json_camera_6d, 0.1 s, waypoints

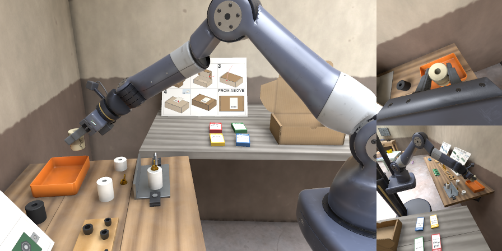R -330 33 818, -80 55 23, 4 -34 94, 38. Base. Camera 1253, -1 -94 -35
{"arm": {"position": [-0.330, 0.033, 0.818], "rotation": [-0.594, -0.763, -0.254, 0.036, -0.340, 0.940], "gripper": 0.038}, "base": [0.000, 0.000, 0.000]}

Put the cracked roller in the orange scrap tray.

{"arm": {"position": [-0.369, 0.047, 0.818], "rotation": [-0.596, -0.756, -0.271, 0.005, -0.340, 0.940], "gripper": 0.029}, "base": [0.000, 0.000, 0.000]}
